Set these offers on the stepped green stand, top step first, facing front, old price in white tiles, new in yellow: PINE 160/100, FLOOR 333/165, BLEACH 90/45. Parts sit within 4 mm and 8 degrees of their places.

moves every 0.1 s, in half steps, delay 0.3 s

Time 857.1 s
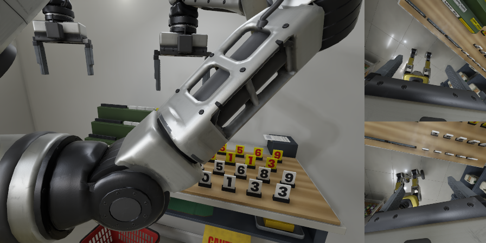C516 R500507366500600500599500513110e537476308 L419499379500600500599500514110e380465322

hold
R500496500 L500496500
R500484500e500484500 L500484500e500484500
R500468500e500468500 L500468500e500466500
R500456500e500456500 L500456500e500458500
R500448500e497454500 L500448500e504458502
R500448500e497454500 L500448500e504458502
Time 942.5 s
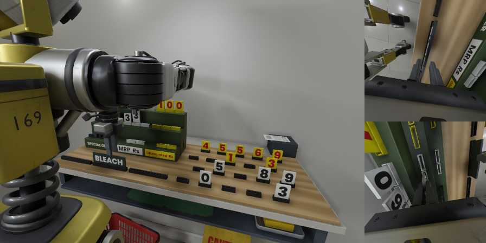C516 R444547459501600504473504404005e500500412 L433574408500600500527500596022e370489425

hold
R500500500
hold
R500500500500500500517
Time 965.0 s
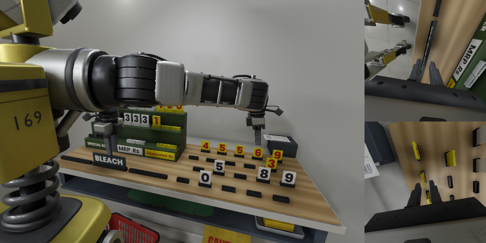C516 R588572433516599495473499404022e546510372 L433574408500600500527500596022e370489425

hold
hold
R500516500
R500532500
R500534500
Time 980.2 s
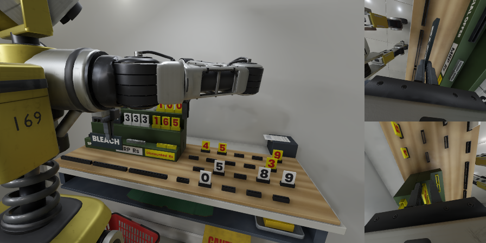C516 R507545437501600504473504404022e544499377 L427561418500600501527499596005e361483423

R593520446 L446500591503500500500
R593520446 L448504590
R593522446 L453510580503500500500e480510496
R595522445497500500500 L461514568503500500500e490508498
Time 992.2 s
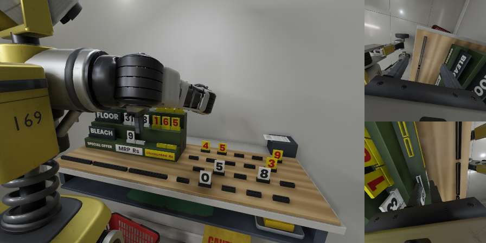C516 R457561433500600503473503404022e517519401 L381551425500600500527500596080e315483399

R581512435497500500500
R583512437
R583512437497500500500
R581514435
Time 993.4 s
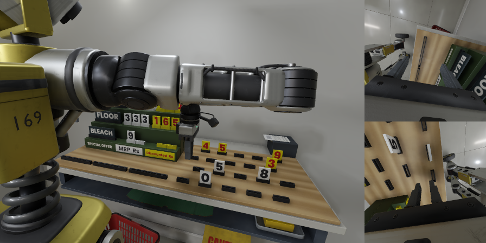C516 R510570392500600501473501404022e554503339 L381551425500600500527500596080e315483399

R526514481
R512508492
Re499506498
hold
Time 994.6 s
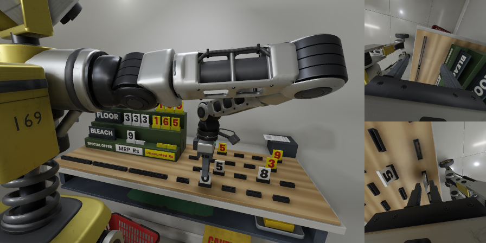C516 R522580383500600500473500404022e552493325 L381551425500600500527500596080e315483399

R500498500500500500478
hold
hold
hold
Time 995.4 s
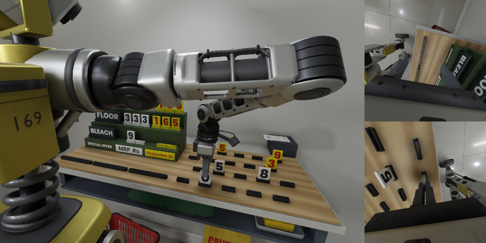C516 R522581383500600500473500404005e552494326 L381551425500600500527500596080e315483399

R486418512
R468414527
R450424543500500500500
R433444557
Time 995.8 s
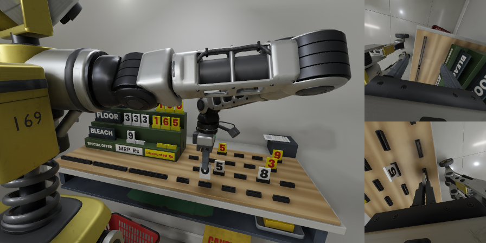C516 R521571384500600500473501404005e552492324 L381551425500600500527500596080e315483399

R423460567
R418476571503500500500
R417486572e478560637
R415494570
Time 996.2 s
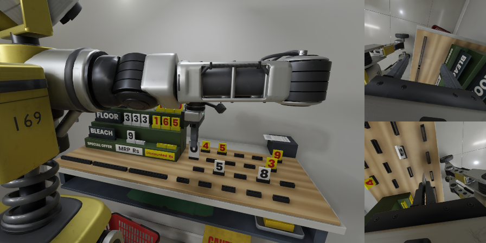C516 R510557394500600500473501404005e554498333 L381551425500600500527500596080e315483399

R414498572502500499500
R415504570
R415508570503500500500
R415510570
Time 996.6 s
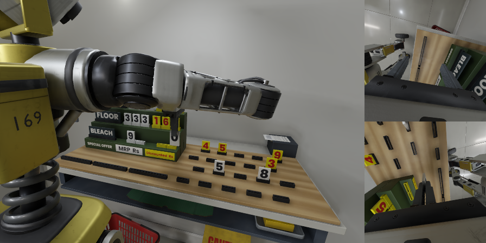C516 R492554409501600502473502404005e550512362 L381551425500600500527500596080e315483399

R415512570
R417516569503500500500
R418518568e426502564
R426518564
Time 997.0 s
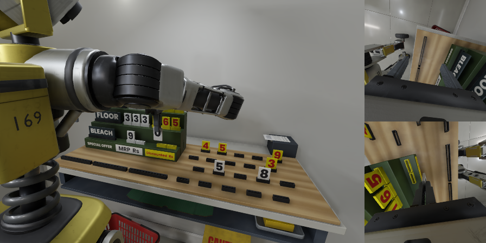C516 R474555424501600502473502404005e536519386 L381551425500600500527500596080e315483399

R436520555
R455520539
R476516524
R491510511
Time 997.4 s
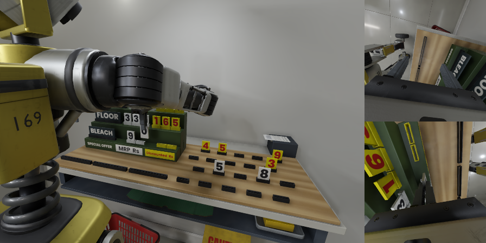C516 R457559438502600503473503404005e519520400 L381551425500600500527500596080e315483399

hold
hold
hold
hold
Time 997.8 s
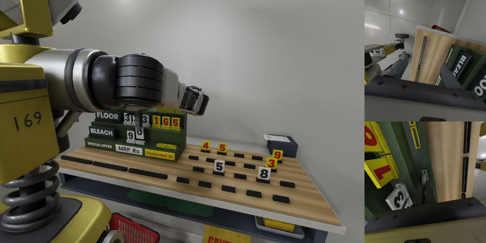C516 R452562443501600503473504404005e512521404 L381551425500600500527500596080e315483399

hold
hold
R502500499
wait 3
R500506500
R500512500
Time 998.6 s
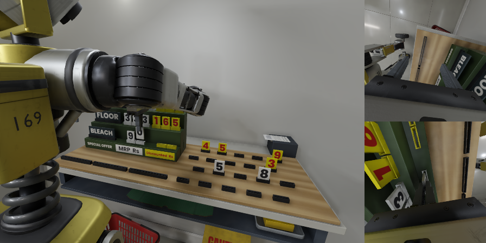C516 R452562442501600503473504404005e512522404 L381551425500600500527500596080e315483399

R500518500
R500522500
R500522500
R500518500
R500510500
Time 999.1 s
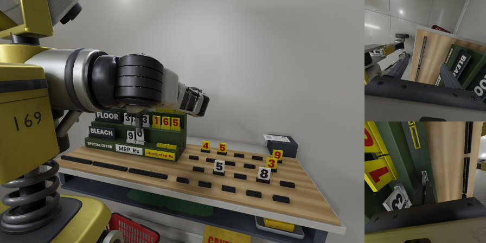C516 R452564442501600503473503404005e512523403 L381551425500600500527500596080e315483399

R500504500
hold
hold
R500500500502500499517
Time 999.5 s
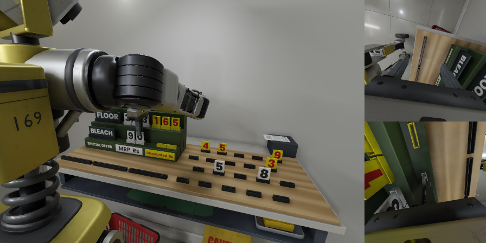C516 R452568442501600503473504404005e512524403 L381551425500600500527500596080e315483399

hold
hold
hold
hold
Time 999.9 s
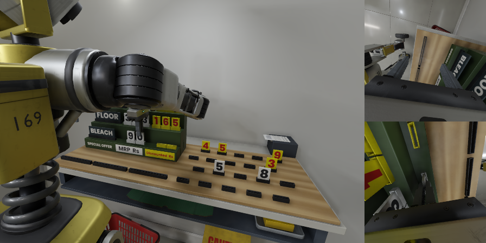C516 R452568442501600504473504404005e512524403 L381551425500600500527500596080e315483399

hold
hold
hold
R500498500
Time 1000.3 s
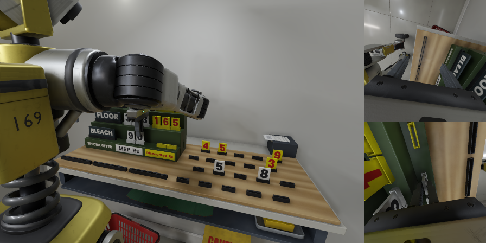C516 R452568442501600504473504404022e512524403 L381551425500600500527500596080e315483399

R500486500
R502468499
R513440497
R529420494498500501500e524456500
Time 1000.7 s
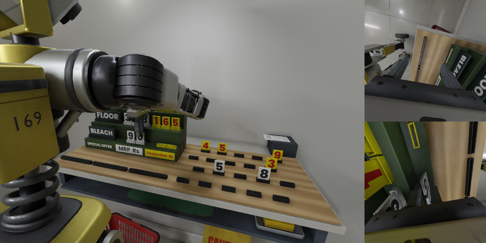C516 R452568442502600504473504404022e512524403 L381551425500600500527500596080e315483399

R549416492e543434492
R567420492e561416479
R581428493e566416467
R590436494497500500500e564430458
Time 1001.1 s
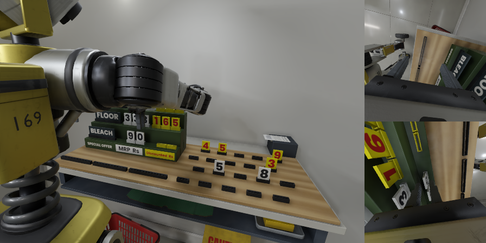C516 R455556442501600504473504404022e515519403 L381551425500600500527500596080e315483399

R594448498e556448452
R600460503e550470451
R604474508e546486450
R607486511498500501500
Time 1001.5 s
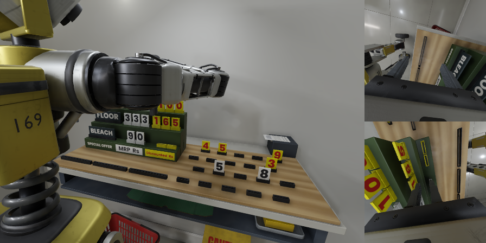C516 R472541440501600503473503404022e528502397 L381551425500600500527500596080e315483399

R607502514
R605518518
R599536520499500498500
R592550521
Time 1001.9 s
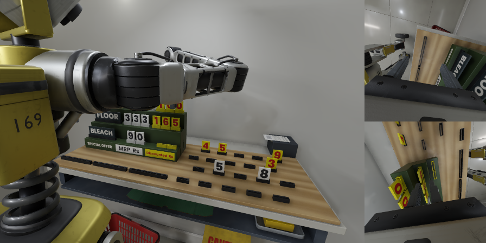C516 R494534441500600502473502404022e538498386 L381552425500600500527500596080e315484399

R582566522499500498500
R571580521
R557590520
R544594515500500500500
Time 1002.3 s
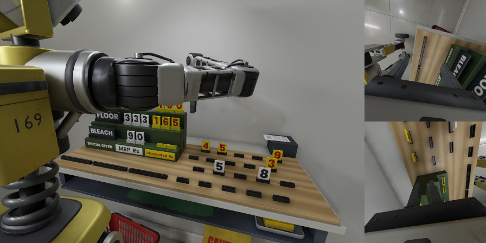C516 R516541446500600501473501404022e543501380 L381551425500600500527500596080e315483399

R529592509
R517582507500500500500
R507560505
R501538502500500500500
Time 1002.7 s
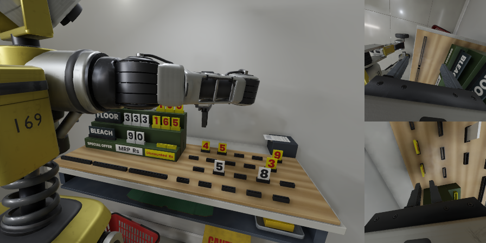C516 R529560449500600500473500404022e543508379 L381551425500600500527500596080e315483399

R500518500
hold
hold
hold
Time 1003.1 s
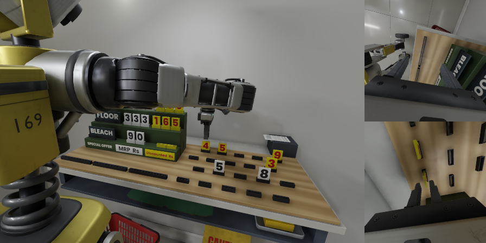C516 R531573450500600500473500404022e542513379 L381551425500600500527500596080e315483399

hold
R500514500
R500530500
R500534500
R501526502
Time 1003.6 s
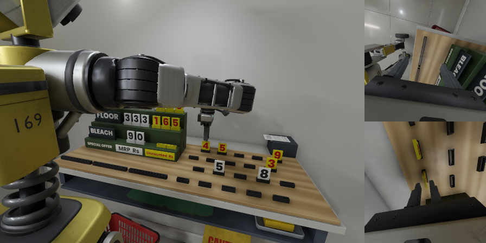C516 R531574450500600500473500404022e542513379 L381551425500600500527500596080e315483399

R501514502
hold
R499500498
R499500498500500500478
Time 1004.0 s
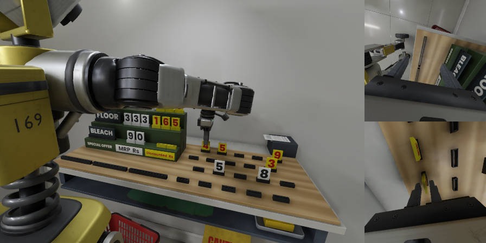C516 R531580450500600500473500404022e541515380 L381551425500600500527500596080e315483399

R500500500
hold
hold
R500498500
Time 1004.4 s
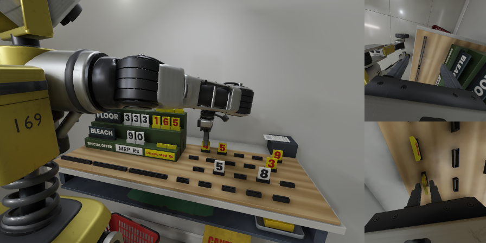C516 R531581450500600500473500404014e541516380 L381551425500600500527500596080e315483399

R500486500
R500470500
R499442498e506474498
R495420494e509464495
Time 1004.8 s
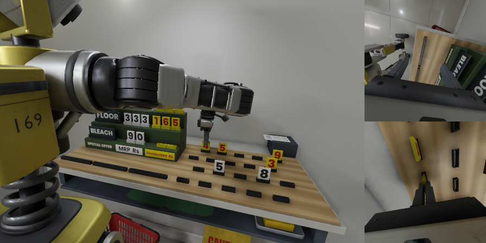C516 R531581450500600500473500404005e541516380 L381551425500600500527500596080e315483399

R485406486
R475406477500500500500
R464410468502500499500
R453422458
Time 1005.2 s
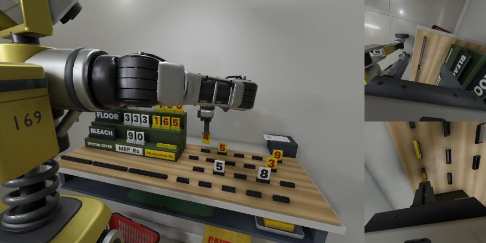C516 R530567450500600500473500404005e543511379 L381551425500600500527500596080e315483399

R438438450500500500500
R426452448
R416472451500500500500
R410492456e497494508
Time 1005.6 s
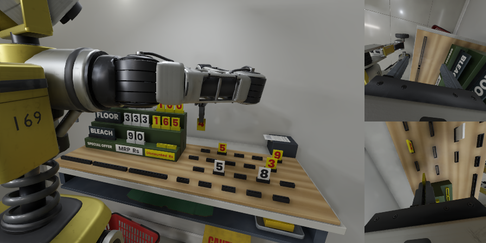C516 R521548442501600502473502404005e545505375 L381551425500600500527500596080e315483399

R405512466501500502500e490500519
R404528477e482508531
R407546493
R416556509
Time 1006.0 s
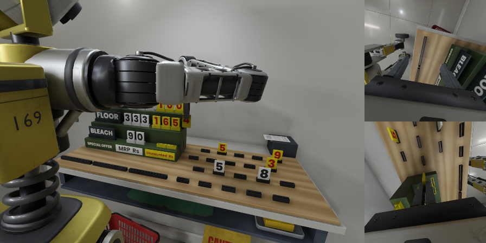C516 R503544432502600503473503404005e546503374 L381551425500600500527500596080e315483399

R432560519502500499500
R450554525503500500500
R469542519
R485528513
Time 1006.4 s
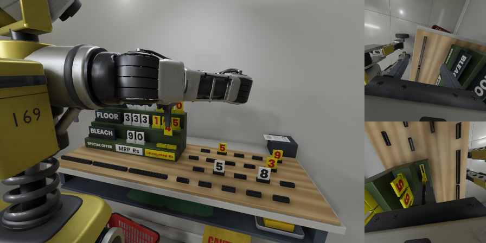C516 R484554431501600503473503404005e540507383 L381552425500600500527500596080e315482400

hold
R500504503
R500500500
hold
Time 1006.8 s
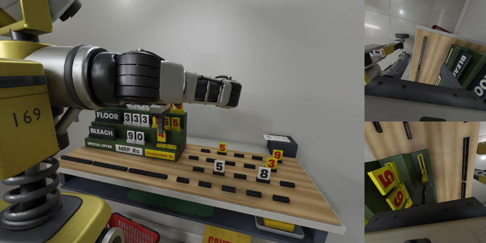C516 R478562435501600504473504404005e535511389 L381551425500600500527500596080e315482400

hold
R501506502
R501512502
R500520500
R500522500
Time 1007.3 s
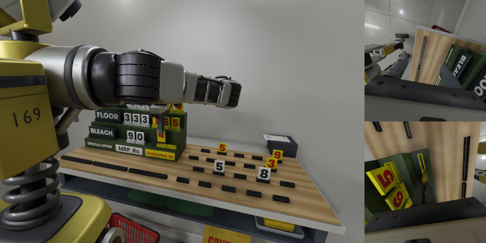C516 R478562435501600504473504404005e535511389 L381551425500600500527500596080e315482400

R500522500
R500518500
R500510500
hold
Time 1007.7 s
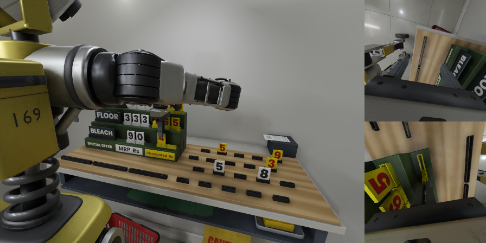C516 R478566435501600504473504404005e534513389 L381551425500600500527500596080e315482400

R500500500
hold
R500500500500500500517
hold
hold
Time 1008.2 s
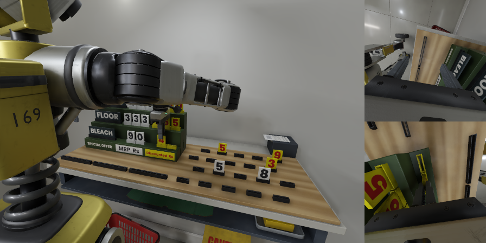C516 R478568435501600504473504404005e534514388 L381551425500600500527500596080e315482400

hold
R500498500
R500486500
R503470500
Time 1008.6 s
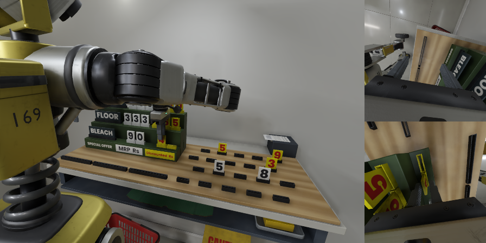C516 R478568435501600504473504404022e534514388 L381551425500600500527500596080e315482400

R519460497
R539460493
R570468492
R595480494497500500500
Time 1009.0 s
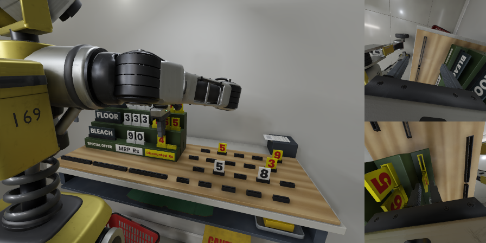C516 R479564435501600504473504404022e535513388 L381551425500600500527500596080e315482400

R608494497
R610504503
R610512508498500501500e526490451
R607518514e518490463
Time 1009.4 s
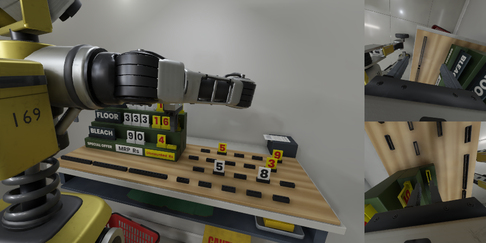C516 R495558434501600503473503404022e542509380 L381551425500600500527500596080e315482400

R605522518
R605528521499500498500
R604532526497500500500
R599536529
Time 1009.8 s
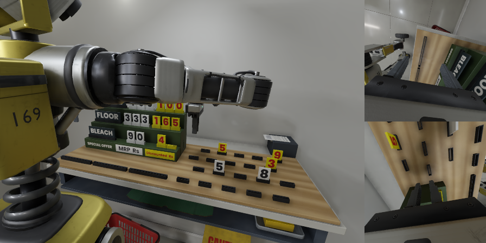C516 R519561436500600502473502404022e548507369 L381551425500600500527500596080e315482400

R586538529
R573536527
R550530521
R526524512
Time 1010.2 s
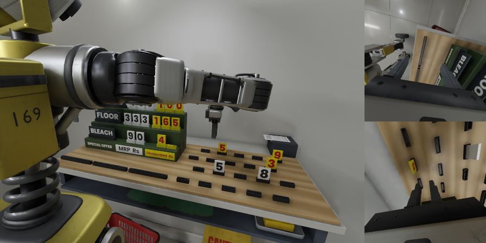C516 R541568441500600500473500404022e548509369 L381551425500600500527500596080e315482400

R511512506
R503502503499500498500
hold
R498500501500500500500
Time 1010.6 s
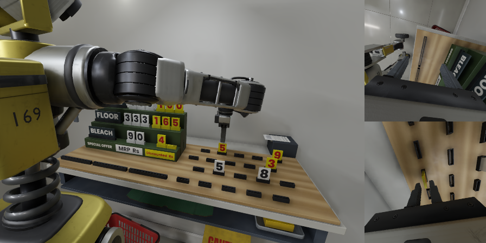C516 R550574445500600500473500404022e545511373 L381551425500600500527500596080e315482400

R500504500e502510499 Le502508499
R500516500
R498528501
R498530501
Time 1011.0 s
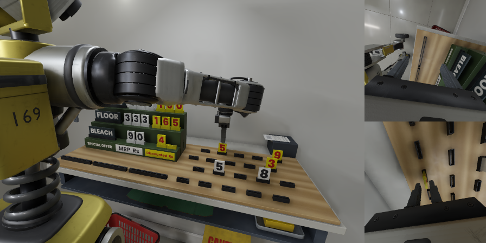C516 R550574445500600500473500404022e545511373 L381551425500600500527500596080e315482400

R499526498
R500514500
R500504500
hold
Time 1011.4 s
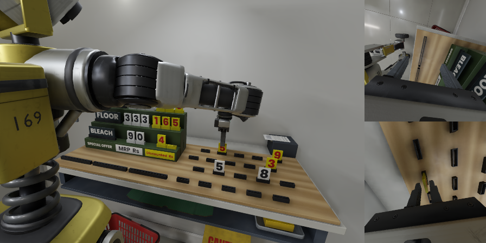C516 R550580445500600500473500404022e545514374 L381551425500600500527500596080e315483399

R500500500500500500478
hold
hold
hold
R500498500
